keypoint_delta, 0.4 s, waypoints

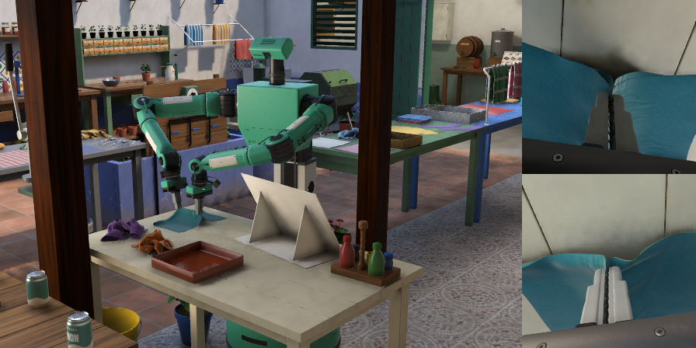R -367 830 2820, 15 98 -14, 67 0 74, 2. L -269 832 2740, -4 100 5, -67 1 -74, 3. Base. Camera 887, 0 24 97, 100 1 0

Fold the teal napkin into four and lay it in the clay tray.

R500471500503500503497500497 L500470500503501504497501497 B500500500
